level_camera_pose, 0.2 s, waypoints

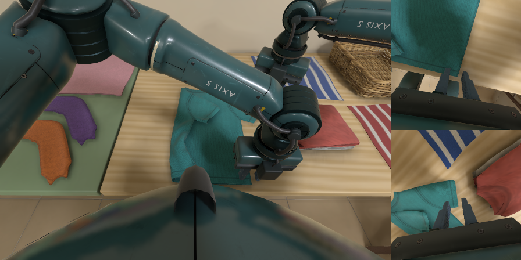R 201 347 393, -3 100 1, 88 3 -47, 26. L 127 396 179, -5 100 1, 100 5 -2, 27. Base. Head 0 52. Camera 424, 0 79 62, 100 0 0
R550587348497600501588503453026 L532599295495600501600505498027 B500500500 E500500

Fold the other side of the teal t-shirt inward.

R549594350497600502585504448026 E501500
